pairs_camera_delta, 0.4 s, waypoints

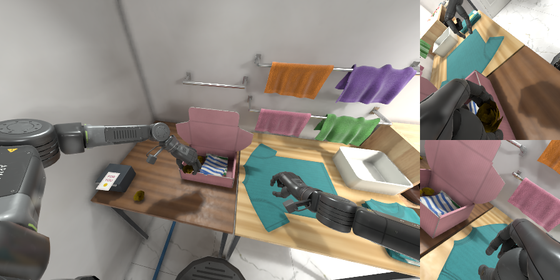R 252 190 574, -19 53 83, -6 -85 53, 8, tips 15 30 124, 15 64 125, 7 44 74, -10 40 66, -22 39 59. L -93 134 649, -1 69 72, -98 -15 14, 32, tips 15 -23 124, 24 -71 125, 6 -70 125, -10 -41 65, -21 -40 58. Base. Head 8 42. Camera 1434, 0 -73 -68

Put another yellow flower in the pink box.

R: position x=+0 y=+0 z=+0 rotation rx=+0.0 ry=-0.1 rz=+0.0 grip=+1 thumb thumb_x=+0 thumb_y=+0 thumb_z=+0 index index_x=+0 index_y=+1 index_z=+0 ring ring_x=+0 ring_y=+0 ring_z=+0 little little_x=+0 little_y=+0 little_z=+1 | L: position x=+130 y=-34 z=+51 rotation rx=+3.2 ry=-1.6 rz=+1.8 grip=-1 thumb thumb_x=+0 thumb_y=+0 thumb_z=+0 index index_x=-1 index_y=+0 index_z=+0 middle middle_x=+0 middle_y=+1 middle_z=+0 ring ring_x=+0 ring_y=+0 ring_z=-1 little little_x=+0 little_y=+0 little_z=+0 | base forward=+0 left=+0 turn_left=+0.0
